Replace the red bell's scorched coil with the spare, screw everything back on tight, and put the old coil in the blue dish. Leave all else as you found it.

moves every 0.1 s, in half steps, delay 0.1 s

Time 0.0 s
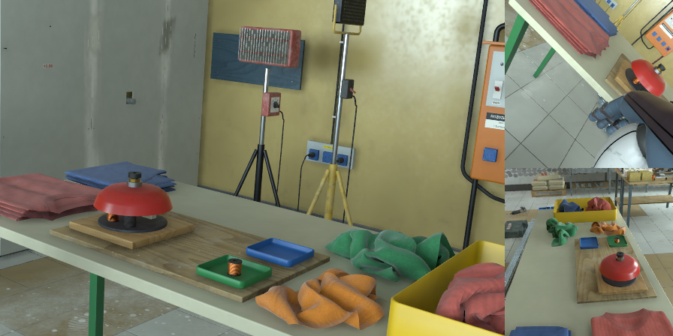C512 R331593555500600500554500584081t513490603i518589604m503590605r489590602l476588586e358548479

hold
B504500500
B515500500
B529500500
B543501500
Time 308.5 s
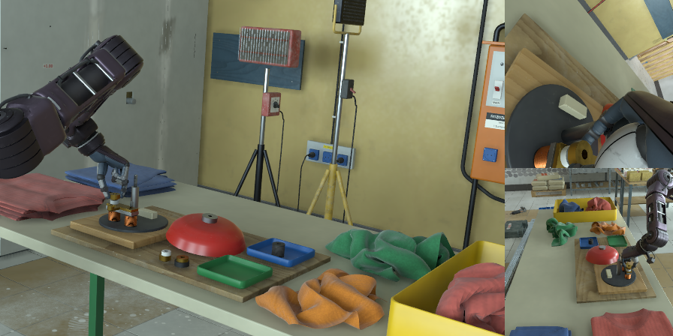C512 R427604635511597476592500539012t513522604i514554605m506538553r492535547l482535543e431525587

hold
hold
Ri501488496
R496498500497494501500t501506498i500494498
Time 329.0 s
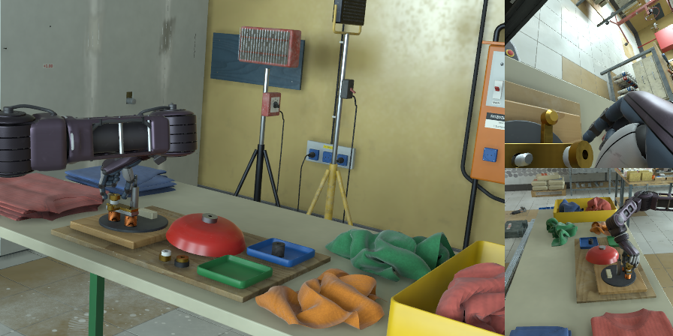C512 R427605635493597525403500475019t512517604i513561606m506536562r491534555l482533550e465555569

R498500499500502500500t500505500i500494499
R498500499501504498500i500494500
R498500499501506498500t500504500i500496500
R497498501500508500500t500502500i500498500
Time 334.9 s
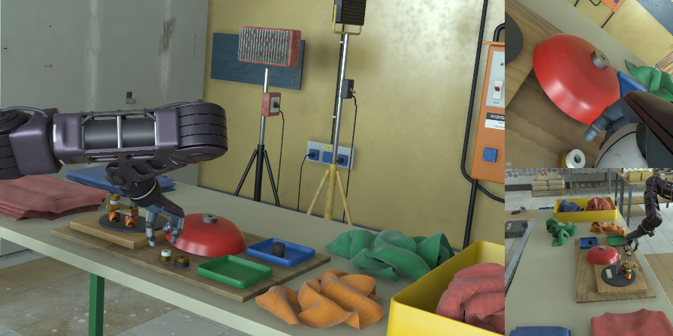C512 R462617590500600507581496558022t512516604i513563605m505537562r492534555l482533550e480546524

hold
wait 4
R496498503
hold
hold
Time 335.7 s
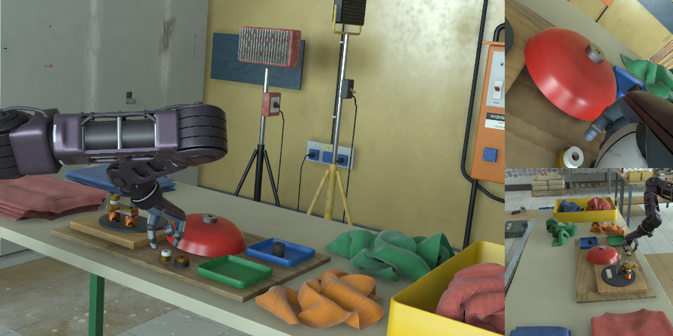C512 R462617590500600507582496556022t512516604i513563605m505537562r492534555l482533550e480547524

R500502500t500501500
R502516501t500505500i499496500
R504526502e502510505
R502522501t500504500i500496500e501504507
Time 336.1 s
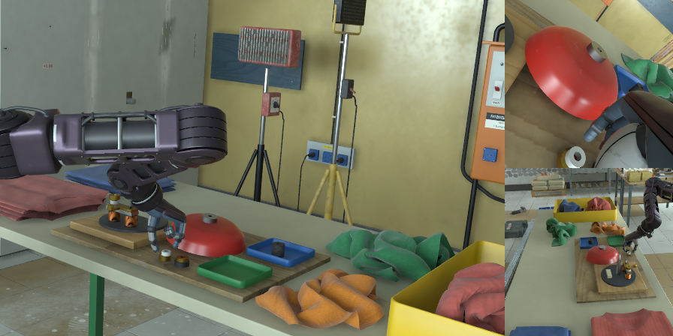C512 R463620590500600507582496556017t513519604i512561605m505537562r492534555l482533550e480548525

Rt500504500i500496500
Rt500504500i500495500
Rt500504500
Rt500504500i500495500
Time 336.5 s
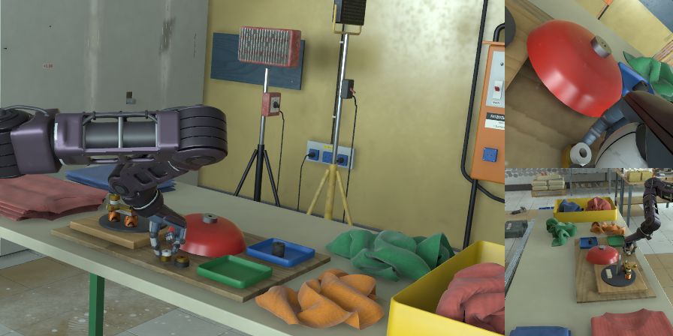C512 R463621590500600507582496557012t513523604i513557605m505537562r492534555l482533550e480548525

Rt500504500i500495500
Rt500504500i501495500
Rt500501500i500498500
Rt501507498i501493498m500500499r500500499l500500499
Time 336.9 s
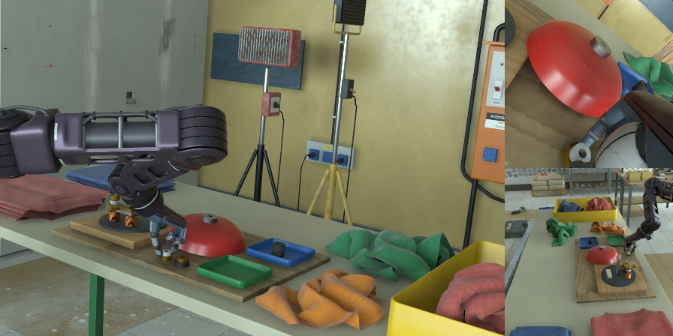C512 R463621590500600507582496557008t513525605i513553606m505537562r492534555l482533550e480548525

Rt501512496i502488496m500500497r500500497l500500498
Rt501515495i502486495l501500498
Rm500500497l501500498
R497498501t501515495i502485495m500500497r500500498l501500498
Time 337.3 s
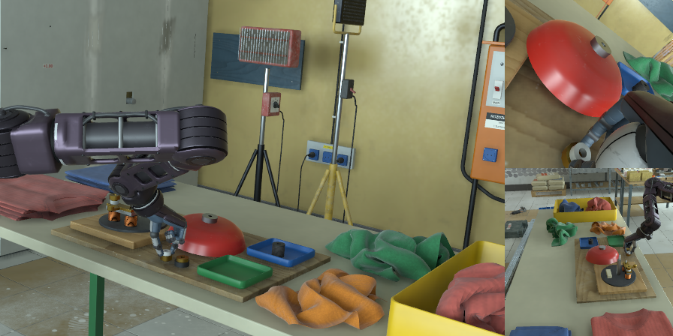C512 R463621590500600507582496556006t513526604i513552605m505537560r492534553l482533548e480548525

R497492501r500500498
R496482503m500500497r500500498l500500498
R492468511500498500500
R483456523500496500500m500500498r500500498l500500498
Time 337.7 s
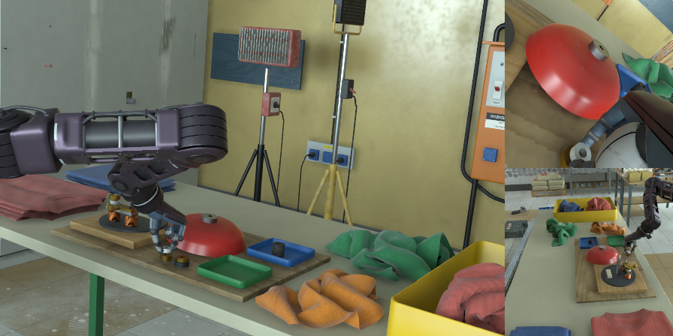C512 R462618591500600507582496557006t513526604i513552605m505537556r492534551l482533546e480547525

R469450545500494500500m500500498r500500498
R454450564500494500500e484460571
R447456578500494500500e474454590
R443462581500494500500m500501498r499501499l500501499e461446597
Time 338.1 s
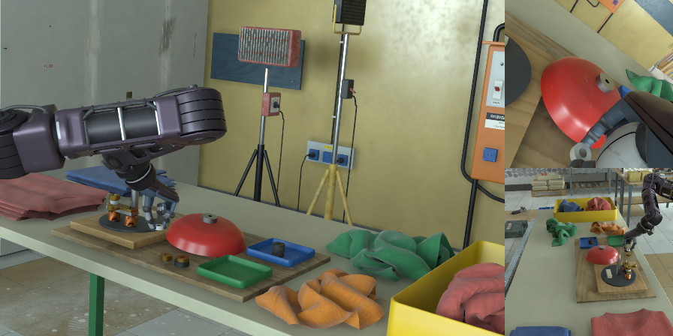C512 R454608603500600507580496560006t513527604i513552605m505537554r492534549l482533544e477539538

R442468582500494500500e456448594
R442472582500492500500e447448590
R447478574500492500500e448462574
R455484562503494499500r500501499l500501499e461482556
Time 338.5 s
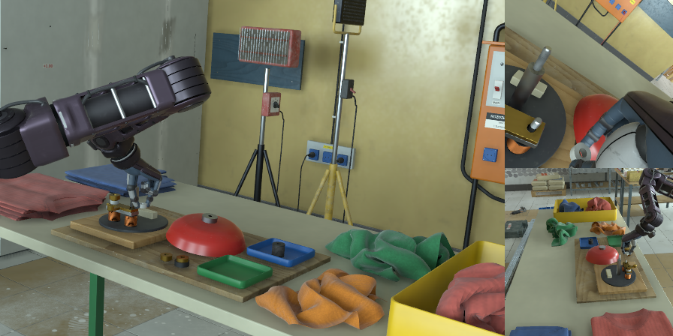C512 R444603618500600506577496564006t513527604i513552605m505538552r491534548l482534544e469530553

R466494545502496501500e474498540
R477502531500496500500
R487504516
hold
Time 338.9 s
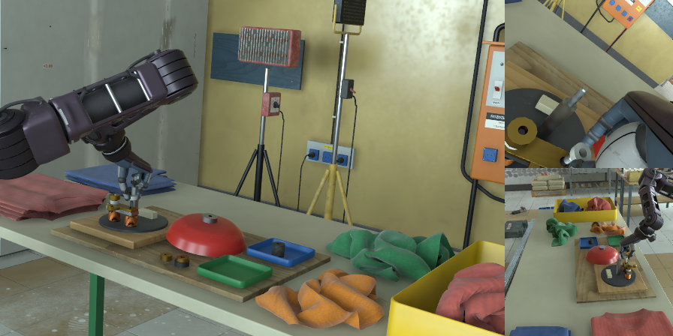C512 R438602627500600506575496566006t513527604i513552605m505538552r492535547l482535543e462528563

hold
hold
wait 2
R496500498
R496504498501500498500
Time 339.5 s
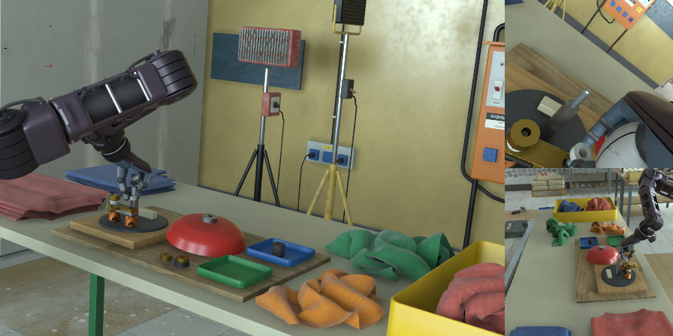C512 R438602627500600507575496566006t513527604i513552605m505538552r492535547l482535543e462529564

R496508498
R496510498
R498512499
R498512499
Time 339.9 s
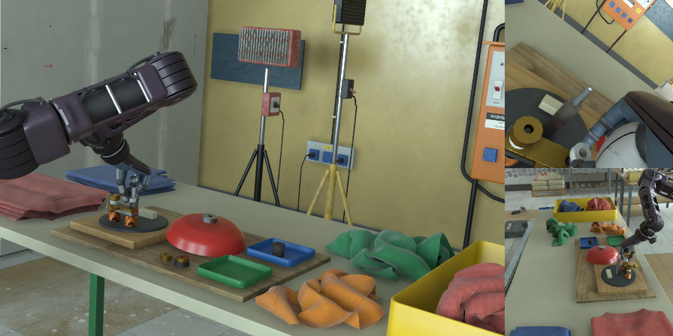C512 R438604627500600507575495566006t513527604i513552605m505538552r492535547l482535543e462530564

R497510501
R497510501
R498512499
R498510499
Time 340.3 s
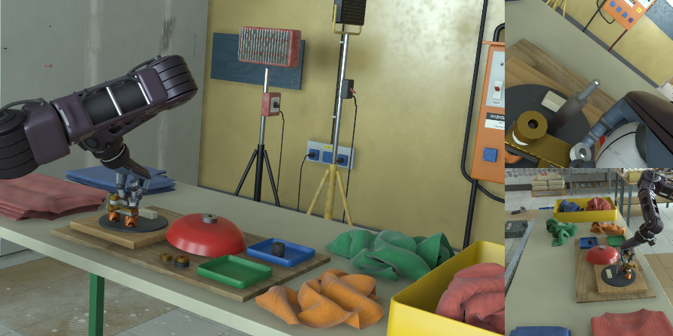C512 R438606627500600507575495566006t513527604i513552605m505538552r492535547l482535543e462531565

hold
hold
hold
hold
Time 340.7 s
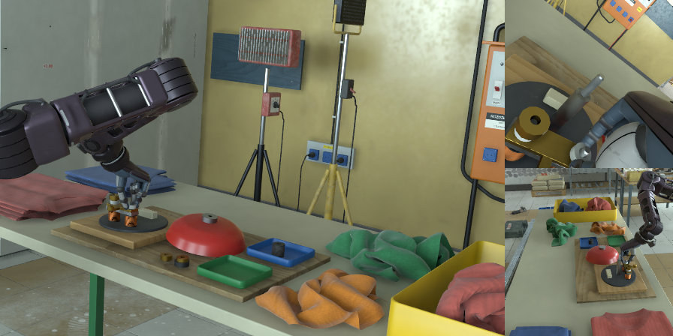C512 R438607627500600507575495566006t512527604i513552605m505538552r492535547l482535543e462532565

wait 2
Rt503514495r500501500
hold
Rt502509498i502490497
Rt499502500i500498500r500499500
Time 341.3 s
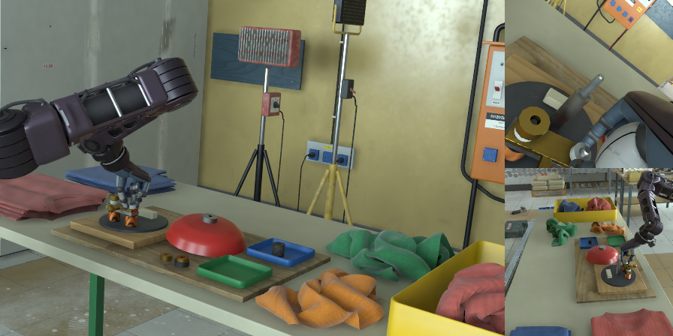C512 R438607627500600507575495566006t513527604i513552605m505538552r492536547l482535543e462532565

R497498501t499498500i500502500r500499500
Rt499497500i499503500
Rt500493500i500507500m500500501r500500501l500500501
Rt500488500i500511499m500499504r500500503l500499503
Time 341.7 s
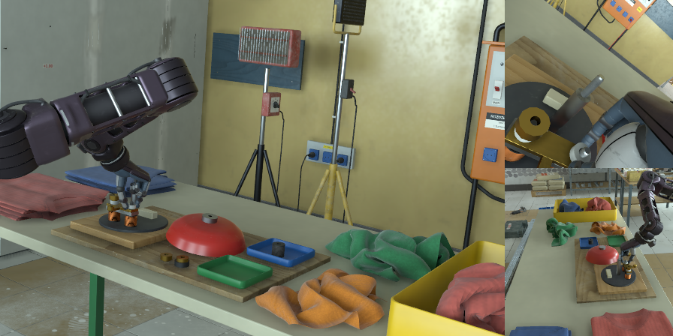C512 R438607627500600507575495566010t513524604i512555606m505538552r492535547l482535543e462532565

Rt500491500m500499503r500499503l501498503
Ri500505500m500499506r500499506l500499504
Rm500499506
Rm500500505l500500503
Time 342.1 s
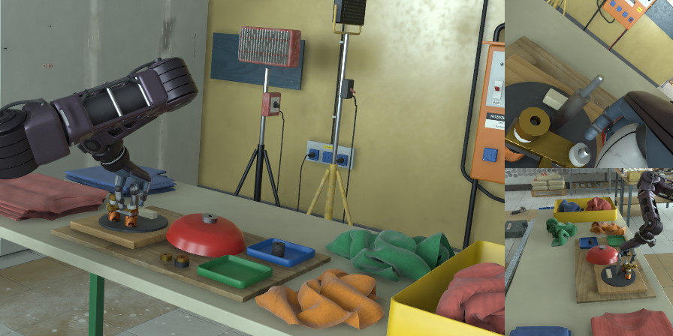C512 R438607627500600507575495566024t512514604i512565605m505537557r492534552l482533547e462532565

Rm500500503r500500502
hold
R498496499m500500501r500500501l500500501
R498488499
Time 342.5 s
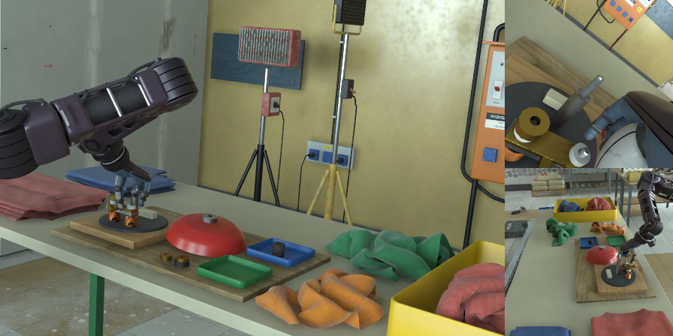C512 R438607627500600507575495566024t512514604i512565606m505536562r492534555l482533549e462532565

R496482500
R496478500
R500478496498494499500
R509486484497476496500
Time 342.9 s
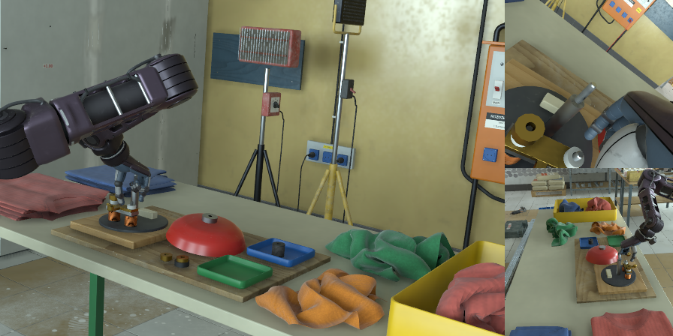C512 R438604627500600507575495566024t512514604i512565606m505536562r492534555l482533549e462530564

R519498469494456494500
R532512449491442491500e552518417
R541524433491434488500e566548390
R546532423491426486500e568574366
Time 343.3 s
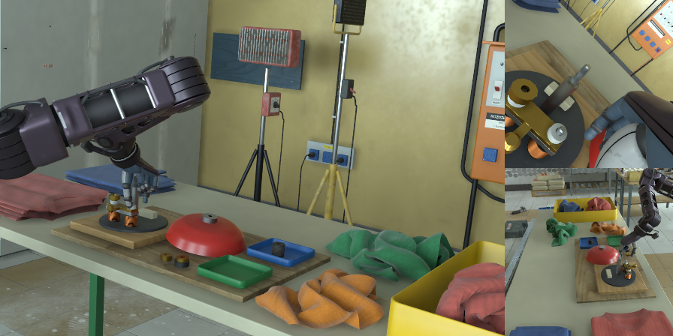C512 R443604619504600503549496587024t512514604i512565606m505536562r492534555l482533549e469531553

R551536418492422485500e553576356
R552540417494422481500e531570353
R548542419497422480500e513564362
R542540427498424483500e499550388
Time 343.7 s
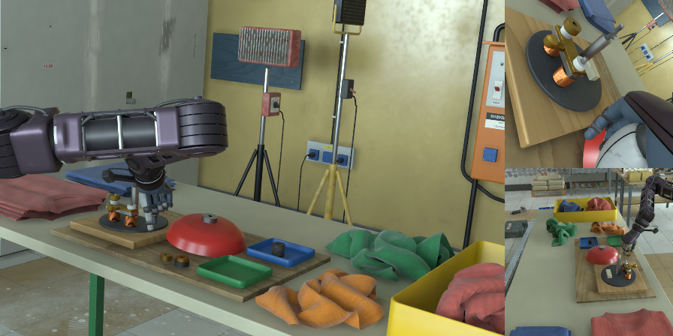C512 R454612602514599503496498600024t512514604i512565606m505536562r492534555l482533549e480545525

R536534442501430485500e493538412
R525530461503440486500e492528443
R515522476504454488500
R506512489502472492500
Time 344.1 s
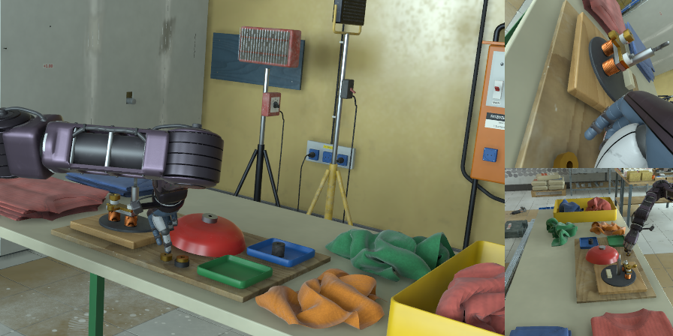C512 R461619591520597512451499587024t512514604i512565606m505536562r492534555l482533549e479554506

hold
hold
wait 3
R498500499
hold
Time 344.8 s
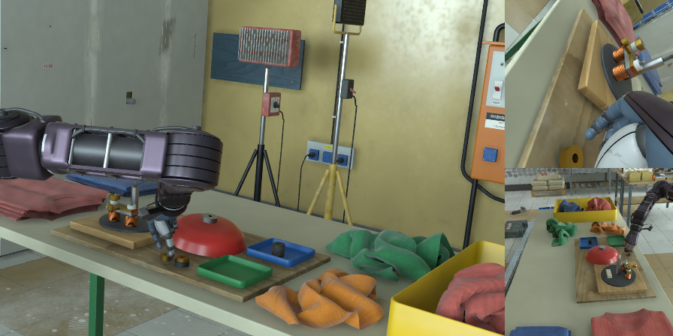C512 R462620590522597515445500583024t512514604i512565606m505536562r492534555l482533549e479555505

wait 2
R502514501t500505500i500494500
R503526504
R501520503t500505500i500493500
Rt500504500i500493500
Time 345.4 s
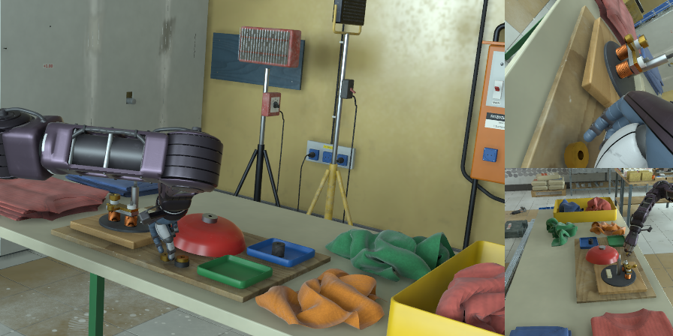C512 R463624590522597515445500583018t512518604i513560606m505536562r492534555l482533549e479556506

Rt500504500i500493500
R497500501t500504500i500493500
Rt500504500
Rt500505499i501493498
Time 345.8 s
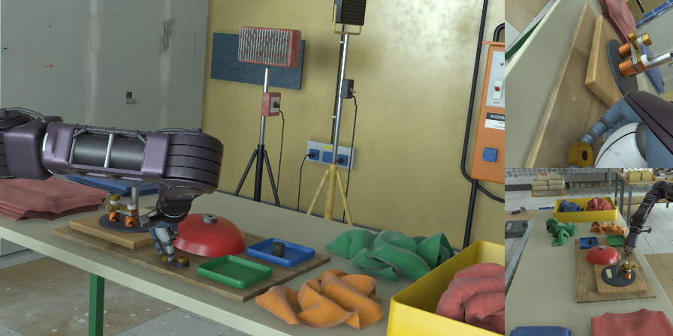C512 R463624590522597515445500583013t512520605i512555606m505536562r492534555l482533549e479556506

Rt501511497i502488496m500500498r500500498l501500499
Rt502516496i503484494m500500497l501500498
Rr500500497
Rt502517495i503484494m500500497l500500498
